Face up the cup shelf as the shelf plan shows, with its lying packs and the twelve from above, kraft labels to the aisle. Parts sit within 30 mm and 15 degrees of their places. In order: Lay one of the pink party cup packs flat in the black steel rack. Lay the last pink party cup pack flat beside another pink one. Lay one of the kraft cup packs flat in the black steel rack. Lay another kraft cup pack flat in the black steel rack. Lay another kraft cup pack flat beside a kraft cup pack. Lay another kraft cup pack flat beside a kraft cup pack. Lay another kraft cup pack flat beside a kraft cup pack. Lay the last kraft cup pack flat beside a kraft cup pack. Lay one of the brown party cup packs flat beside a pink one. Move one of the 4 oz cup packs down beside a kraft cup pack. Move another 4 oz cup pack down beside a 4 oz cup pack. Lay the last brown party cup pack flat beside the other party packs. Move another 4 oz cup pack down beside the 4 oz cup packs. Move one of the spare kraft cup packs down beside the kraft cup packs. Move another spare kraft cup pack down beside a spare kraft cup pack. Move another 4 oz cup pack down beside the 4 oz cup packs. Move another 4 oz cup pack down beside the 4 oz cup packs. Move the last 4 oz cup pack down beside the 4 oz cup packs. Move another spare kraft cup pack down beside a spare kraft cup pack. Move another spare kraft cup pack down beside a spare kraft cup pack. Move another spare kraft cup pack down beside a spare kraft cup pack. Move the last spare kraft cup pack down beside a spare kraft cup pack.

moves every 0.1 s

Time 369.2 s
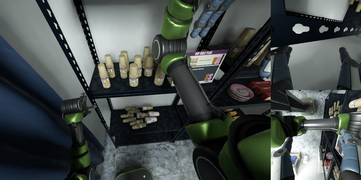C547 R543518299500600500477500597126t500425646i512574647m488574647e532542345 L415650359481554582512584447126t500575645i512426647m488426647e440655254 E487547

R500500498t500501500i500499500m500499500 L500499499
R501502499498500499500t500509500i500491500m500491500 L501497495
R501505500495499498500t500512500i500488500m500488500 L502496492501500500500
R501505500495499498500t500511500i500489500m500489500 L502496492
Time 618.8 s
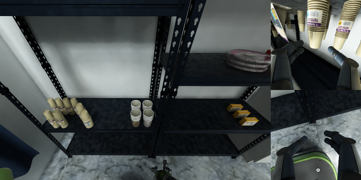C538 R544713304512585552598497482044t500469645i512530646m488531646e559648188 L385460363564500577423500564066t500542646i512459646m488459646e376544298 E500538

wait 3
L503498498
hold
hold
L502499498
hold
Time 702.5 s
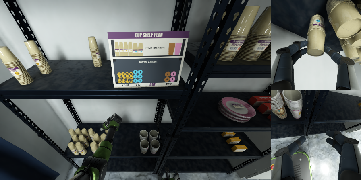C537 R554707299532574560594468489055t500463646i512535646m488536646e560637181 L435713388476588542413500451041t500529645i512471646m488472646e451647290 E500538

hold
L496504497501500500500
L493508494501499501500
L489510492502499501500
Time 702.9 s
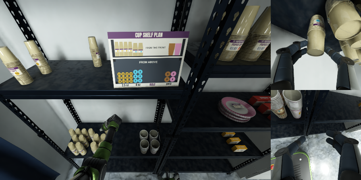C537 R554707299532574560594468489055t500463646i512535646m488536646e560637181 L433715387476587542413500450041t500529645i512471646m488472646e451647289 E500538

L489509492
L490509493501500501500
L492508495
L495507497
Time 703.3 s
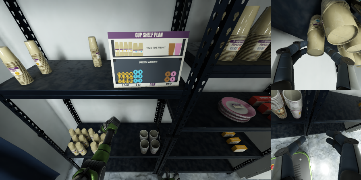C537 R554707299532574560594468489055t500463646i512535646m488536646e560637181 L430718386475587543413500450041t500529645i512471646m488472646e450649287 E500538

L498506499t500489498i500510498m500509498
L499504499t500496499i500503499m500503499
Lt500501500i500499500m500499500
Lt500502500i500498500m500498500
Lt500503500i500497500m500497500
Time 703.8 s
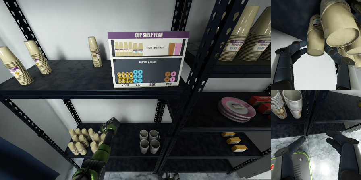C537 R554707299532574560594468489055t500463646i512535646m488536646e560637181 L430719385475587543413500450045t500531645i512469646m488470646e449649287 E500538

Lt500504500i500496500m500496500
hold
Li500498500
hold
Lt500501500m500499500
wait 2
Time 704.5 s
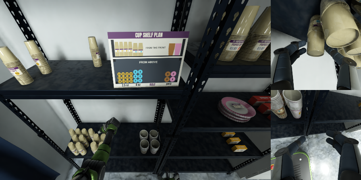C537 R554707299532574560594468489055t500463646i512535646m488536646e560637181 L430720385475587543413500450052t500535645i512466646m488466646e449649287 E500538

L502489497
L504477495
L507463492502498499500
L509454490504497499500t500504500i500496500m500495500
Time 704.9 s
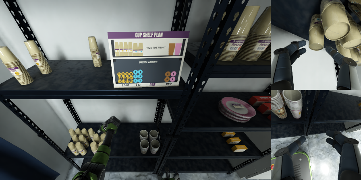C537 R554707299532574560594468489055t500463646i512535646m488536646e560637181 L431712384475586544414501449053t500535645i512466646m488466646e449650284 E500538

L514452491509493497500t500506500i500494500m500494500
L517455494513490495500
L519461497517487494500
L519465499518486493500
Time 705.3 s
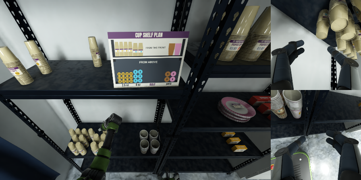C537 R554707300532574560594468489055t500463646i512535646m488536646e560637182 L437697383474580554421514441063t500541645i512460646m488461646e450653279 E500538

L519468498518486493500
L518469498518486493500
L519470499519487493500
L518470499519487493500
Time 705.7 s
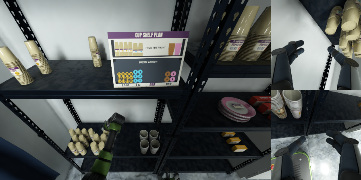C537 R554707300532574560594468489055t500463646i512535646m488536646e560637182 L443686383470570566433534434064t500541645i512460646m488460646e451654275 E500538

L519471498518487493500
L518470498518486493500
L518470497519486493500
L518470497519486493500
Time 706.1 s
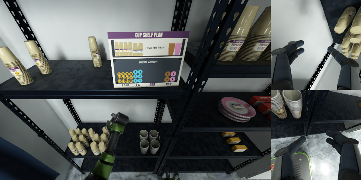C537 R554707300532574560594468489055t500463646i512535646m488536646e560637182 L448677382465559573446551433064t500541645i512460646m488460646e453655273 E500538

L518470497519487493500
L518470497518487492500
L517470496518487492500
L518470495518487492500
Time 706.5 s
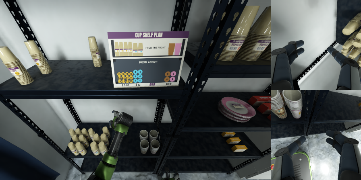C537 R554707300532574560594468489055t500463646i512535646m488536646e560637182 L454667382458546578461569439064t500541645i512460646m488460646e455655272 E500538

L517470495519487493500
L518470495519487493500
L517470495519487493500
L517470495519487492500
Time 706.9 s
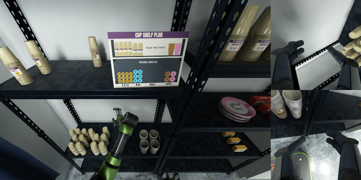C537 R554707300532574560594468489055t500463646i512535646m488536646e560637182 L461655380448531579478585452064t500541645i512460646m488460646e458654272 E500538

L517471494518487492500
L516472494517488493500
L514476494514489494500
L511480495512492495500
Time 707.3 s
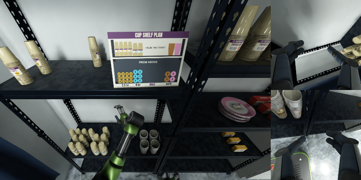C537 R554707300532574560594468489055t500463646i512535646m488536646e560637182 L466646378439521576491594467064t500541645i512460646m488460646e461653273 E500538

L506487497508495497500
hold
hold
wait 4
L499500498
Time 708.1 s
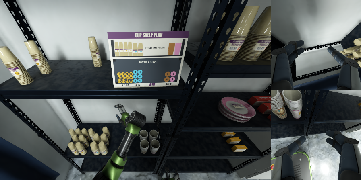C537 R554707300532574560594468489055t500463646i512535646m488536646e560637182 L467644378437518576494596472064t500541645i512460646m488460646e462653273 E500538

hold
hold
hold
B500501500
B500507500
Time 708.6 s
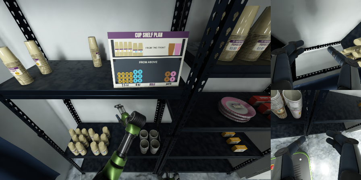C537 R554707300532574560594468489055t500463646i512535646m488536646e560637182 L467644377437518576494596472064t500541645i512460646m488460646e462653273 E500538

B500519500
B500532500
B500544500
B500553500
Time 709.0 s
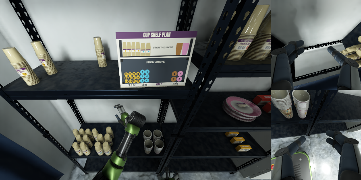C538 R550709298531574560594469490055t500463646i512535646m488536646e557639180 L462646375436518575494596472064t500541645i512460646m488460646e458655271 E500538

B500560500
B501563500
B501562500
B500558500
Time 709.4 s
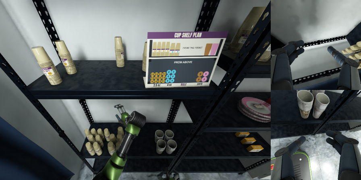C538 R548711297532573560594468489055t500463646i512535646m488536646e555641179 L461649374437518575494596472064t500541645i512460646m488460646e457657270 E500538

B500552500
B500544500
L502499499 B500532500
B500519500
